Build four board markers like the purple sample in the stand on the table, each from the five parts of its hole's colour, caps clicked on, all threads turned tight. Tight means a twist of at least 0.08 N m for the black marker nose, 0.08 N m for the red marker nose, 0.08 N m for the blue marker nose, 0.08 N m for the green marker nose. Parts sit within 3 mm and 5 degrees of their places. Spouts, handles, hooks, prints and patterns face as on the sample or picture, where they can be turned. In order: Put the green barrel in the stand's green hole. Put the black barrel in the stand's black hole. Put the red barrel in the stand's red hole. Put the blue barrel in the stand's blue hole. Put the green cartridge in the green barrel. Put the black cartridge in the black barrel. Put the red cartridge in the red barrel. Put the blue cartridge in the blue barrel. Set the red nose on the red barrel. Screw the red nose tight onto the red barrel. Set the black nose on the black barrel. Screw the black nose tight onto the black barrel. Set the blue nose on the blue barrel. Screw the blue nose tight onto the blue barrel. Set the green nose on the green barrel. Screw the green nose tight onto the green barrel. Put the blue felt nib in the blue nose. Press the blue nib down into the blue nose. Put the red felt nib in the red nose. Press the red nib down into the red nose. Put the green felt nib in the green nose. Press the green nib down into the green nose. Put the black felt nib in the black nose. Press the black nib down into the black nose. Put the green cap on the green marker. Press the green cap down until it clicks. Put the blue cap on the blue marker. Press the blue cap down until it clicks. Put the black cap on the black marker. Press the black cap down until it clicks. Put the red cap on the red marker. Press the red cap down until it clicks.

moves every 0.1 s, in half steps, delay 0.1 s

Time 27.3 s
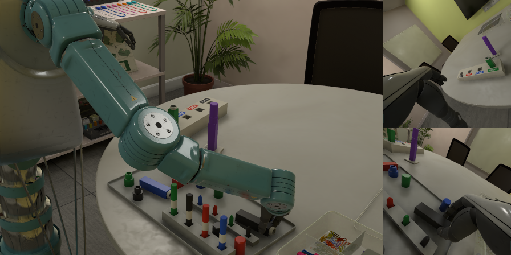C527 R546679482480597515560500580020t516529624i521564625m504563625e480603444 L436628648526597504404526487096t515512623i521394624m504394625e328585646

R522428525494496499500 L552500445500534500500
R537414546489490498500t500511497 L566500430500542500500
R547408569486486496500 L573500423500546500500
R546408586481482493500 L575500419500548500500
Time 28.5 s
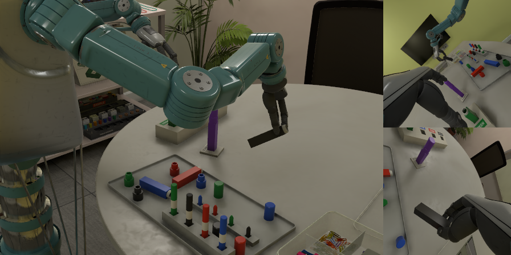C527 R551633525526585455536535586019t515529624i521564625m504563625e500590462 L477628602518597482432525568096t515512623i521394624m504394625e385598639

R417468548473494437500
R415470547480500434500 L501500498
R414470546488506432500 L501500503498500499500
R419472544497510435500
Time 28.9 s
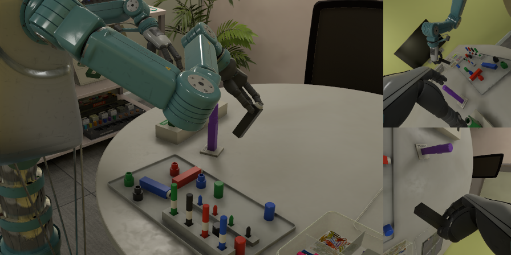C527 R535625534561555443550530581019t515529624i521564625m504563625e499599473 L479628600518597481435526571096t515512623i521394624m504394625e387598639

R431476544504510444500e460576574 L500500500500500500500
R445480539507510455500e431596563
R459486529504510467500e435576549
R473488521503508476500e459542536
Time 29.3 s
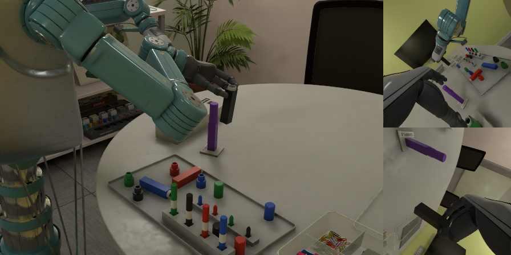C527 R521619543573531439563506578019t515529624i521564625m504563625e488615487 L479628600518597481435526571096t515512623i521394624m504394625e387598638

R490494513e481518519
hold
R503500499498500499500
hold
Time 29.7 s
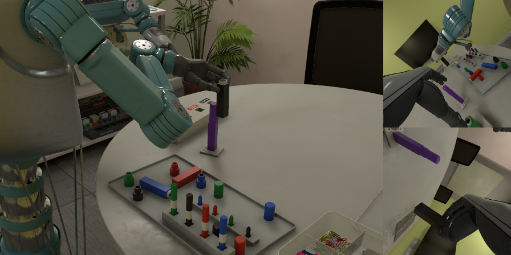C527 R519618545574526438565500576019t515529624i521564625m504563625e486617490 L479628600518597481435526571096t515512623i521394624m504394625e387598638

R500500500 B501501500
B504508501
B511519503
B518532505
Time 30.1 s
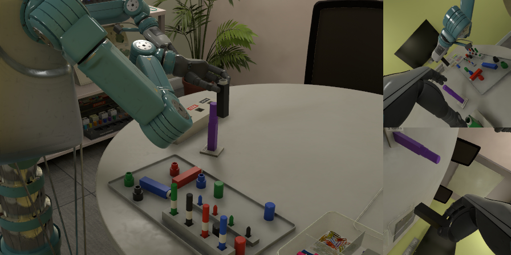C527 R518618547574526438565500576019t515529624i521564625m504563625e485617494 L478628602518597482435526571096t515512623i521394624m504394625e386598643

B524542506
B527548507
B529550507
B528549507
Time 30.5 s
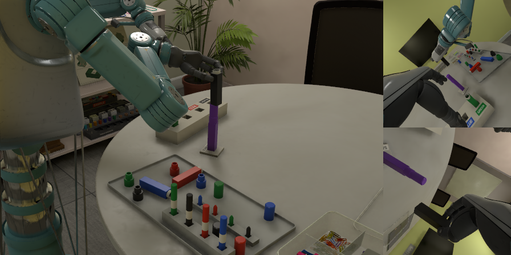C527 R514618572575526439563500578019t515529624i521564625m504563625e482617519 L473628626518597482433526570096t515512623i521394624m504394625e379598666

B525545506
B520536505
B514525504
B507512502
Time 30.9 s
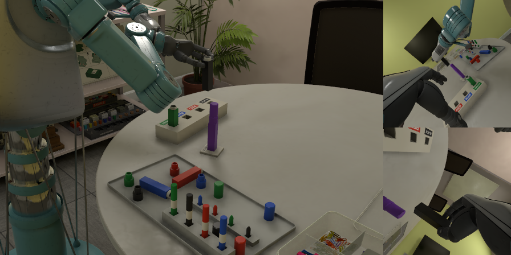C527 R509618596576525440562500579019t515529624i521564625m504563625e478617540 L466628649519597482432526568096t515512623i521394624m504394625e373598684

B505505501
B512507502
B524516504
B535524506
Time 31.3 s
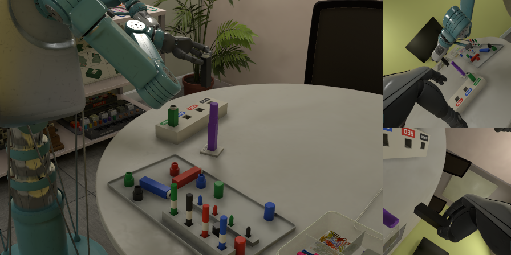C527 R509618601576526441561500579019t515529624i521564625m504563625e480617547 L467628654519597482432526568096t515512623i521394624m504394625e374598691

B543530507
B547533507
B548534508
B545532508
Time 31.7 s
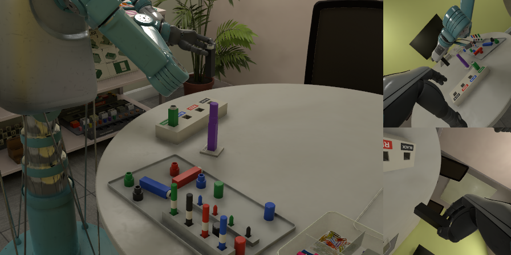C527 R514618628578526443559500580019t515529624i521564625m504563625e485617574 L470628679519597482430526567096t515512623i521394624m504394625e376598715

Ri499493498m501496499 B539528506
B530521505
B519513503
hold
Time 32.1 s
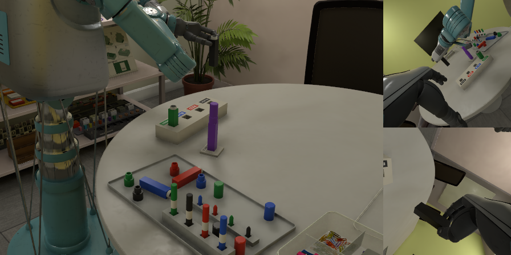C527 R517618650579526444558500581020t515529624i521564625m504563625e489617592 L472628701519597482429526565096t515512623i521394624m504394625e378598732

hold
hold
hold
hold
